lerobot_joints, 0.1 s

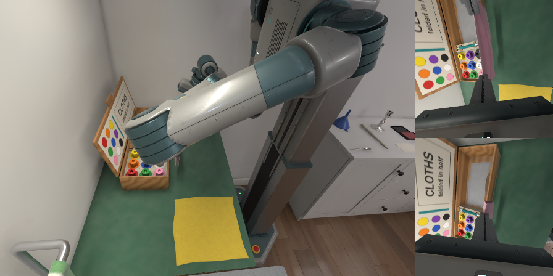R joints -10 -4 -17 143 -13 -110 97, 394 -150 1000, 40 0 -92, -92 0 -40, 2. L joints 67 15 -112 133 34 -100 33, 395 26 1001, 41 0 -91, -91 0 -41, 2. Torso joints 938. Camera 429 639 1546, -17 -74 -65, -98 13 12
{"right_j1.pos": -9.9, "right_j2.pos": -3.8, "right_j3.pos": -17.0, "right_j4.pos": 142.7, "right_j5.pos": -13.2, "right_j6.pos": -110.2, "right_j7.pos": 97.5, "right_grip.pos": 2, "left_j1.pos": 66.9, "left_j2.pos": 14.6, "left_j3.pos": -112.3, "left_j4.pos": 133.4, "left_j5.pos": 34.3, "left_j6.pos": -100.0, "left_j7.pos": 33.2, "left_grip.pos": 2, "t1.pos": 937.9}

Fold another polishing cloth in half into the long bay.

{"right_j1.pos": -8.9, "right_j2.pos": -3.3, "right_j3.pos": -15.3, "right_j4.pos": 142.2, "right_j5.pos": -11.6, "right_j6.pos": -110.4, "right_j7.pos": 97.0, "right_grip.pos": 2, "left_j1.pos": 67.2, "left_j2.pos": 13.8, "left_j3.pos": -111.5, "left_j4.pos": 131.8, "left_j5.pos": 35.2, "left_j6.pos": -99.4, "left_j7.pos": 32.4, "left_grip.pos": 2, "t1.pos": 937.9}
